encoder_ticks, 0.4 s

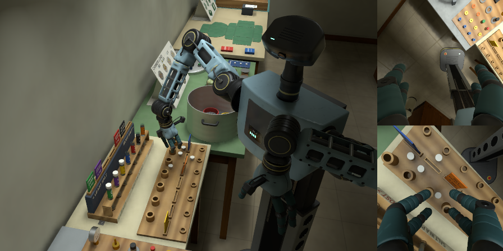R joints 39 112 -94 119 -94 48 99, 149 -485 151, -22 4 -97, 5 100 3, 30, tips 19 -23 131, 19 23 131, -19 23 131, -19 -23 131. L joints 146 59 -114 120 -54 99 -32, 350 216 526, 0 0 -100, 0 -100 0, 112, tips 19 66 131, 19 -66 131, -19 -66 131, -19 66 131. Torso joints 867. Base. Camera 853 563 1189, -49 -64 -59, -81 59 2
2496,3328,975,3401,978,2596,3175,30,19,-23,131,19,23,131,-19,23,131,-19,-23,131,3713,2718,748,3415,1436,3169,1683,112,19,66,131,19,-66,131,-19,-66,131,-19,66,131,867,0,0,2048

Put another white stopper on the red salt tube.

2462,3334,790,3387,941,2433,3288,30,19,-23,131,19,23,131,-19,23,131,-19,-23,131,3710,2719,745,3419,1432,3165,1684,112,19,66,131,19,-66,131,-19,-66,131,-19,66,131,870,0,0,2048
